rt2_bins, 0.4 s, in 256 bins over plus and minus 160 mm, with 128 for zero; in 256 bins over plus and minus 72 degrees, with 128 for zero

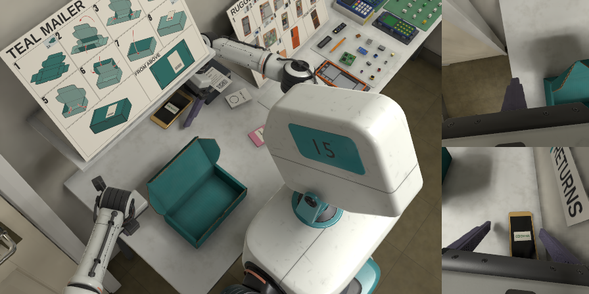R 650 -122 851, 5 57 -82, 100 -10 0, 128. L 428 260 933, 14 0 -99, 1 -100 0, 0. Base. Camera -13 371 2100, 32 -35 -88, -74 -68 0

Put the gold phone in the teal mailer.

0 127 127 119 128 128 129 8 128 128 128 128 128 128 255 128 128 128
